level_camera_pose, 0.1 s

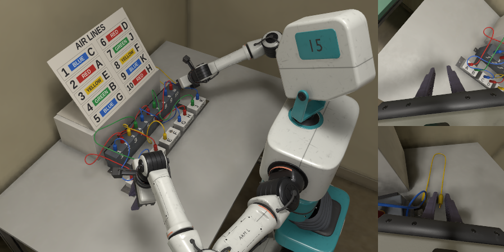R -38 1156 1379, -41 73 55, 80 0 59, 23. L -165 1016 650, -30 94 17, -24 -25 94, 36. Base. Camera 1173, 1 72 69, 100 -1 0
R491789595459573555580500559023 L459754412470594517476475594036 B500500500

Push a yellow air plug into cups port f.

R491789595459573555580500559000 L459754413
